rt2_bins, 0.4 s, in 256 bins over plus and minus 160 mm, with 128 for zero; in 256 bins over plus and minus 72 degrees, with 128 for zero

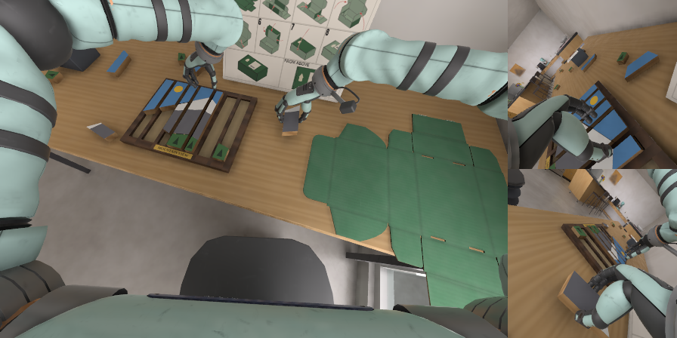R 525 -85 855, 0 -1 -100, 13 99 -1, 37, tips 12 15 104, 20 64 105, 6 65 105. L 631 178 877, 2 -1 -100, -18 -98 0, 47, tips 13 -10 105, 20 -69 105, 6 -69 105. Base. Camera 193 2 1240, 41 3 -91, 5 -100 -1

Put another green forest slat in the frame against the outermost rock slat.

0 109 144 135 125 129 98 184 128 128 128 128 128 128 128 128 128 125 196 128 128 128 138 88 128 128 128 128 128 128 128 128 128 128 128 128
